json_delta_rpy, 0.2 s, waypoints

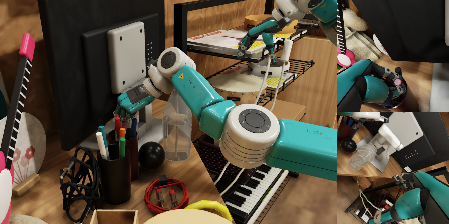R 363 40 250, 0 0 -100, 100 0 0, 63, tips 10 -8 81, 14 69 82, 3 70 83, -8 70 80, -19 69 68. L 561 250 136, 42 -13 -90, -43 -90 -7, 5, tips 9 -21 83, 16 -35 83, 4 -37 83, -7 -26 42, -14 -26 38. Camera 105 705 435, 55 -73 -41, -80 -60 0

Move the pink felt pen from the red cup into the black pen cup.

{"right": {"rotation": {"roll": 0.1, "pitch": -0.1, "yaw": 0.0}}, "left": {"position": {"x": -0.4, "y": 0.0, "z": 4.6}, "grip": 0.00, "thumb": {"thumb_x": 1.5, "thumb_y": -7.3, "thumb_z": -1.7}, "index": {"index_x": -0.1, "index_y": 0.6, "index_z": -1.0}, "middle": {"middle_x": 0.0, "middle_y": 0.6, "middle_z": -0.7}, "ring": {"ring_x": -0.1, "ring_y": -0.1, "ring_z": 0.4}, "little": {"little_x": 0.2, "little_y": 0.0, "little_z": 0.4}}}
